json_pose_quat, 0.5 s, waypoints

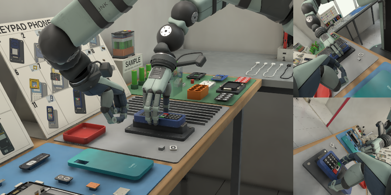R 453 62 41, 0 0 -100, -1 100 0, 62, tips 13 2 105, 20 77 105, 5 77 105, -9 34 56. L 475 213 67, -28 0 -96, 1 100 0, 0, tips 14 -33 90, 16 -42 91, 5 -36 58, -8 -35 51. Base. Camera 62 909 354, 43 -86 -28, -90 -44 -2
{"right": {"position": [0.453, 0.062, 0.041], "rotation": [0.002, -0.003, 1.000, 0.002], "gripper": 0.062, "thumb": [0.013, 0.002, 0.105], "index": [0.020, 0.077, 0.105], "middle": [0.005, 0.077, 0.105], "ring": [-0.009, 0.034, 0.056]}, "left": {"position": [0.475, 0.213, 0.067], "rotation": [0.141, -0.006, -0.990, 0.000], "gripper": 0.000, "thumb": [0.014, -0.033, 0.090], "index": [0.016, -0.042, 0.091], "middle": [0.005, -0.036, 0.058], "ring": [-0.008, -0.035, 0.051]}, "base": [0.000, 0.000, 0.000]}

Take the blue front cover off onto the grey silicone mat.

{"right": {"position": [0.454, 0.062, 0.041], "gripper": 0.032, "thumb": [0.014, 0.031, 0.101], "index": [0.019, 0.060, 0.105], "middle": [0.005, 0.060, 0.103], "ring": [-0.009, 0.034, 0.054]}, "left": {"thumb": [0.015, -0.035, 0.089], "index": [0.016, -0.041, 0.090]}}
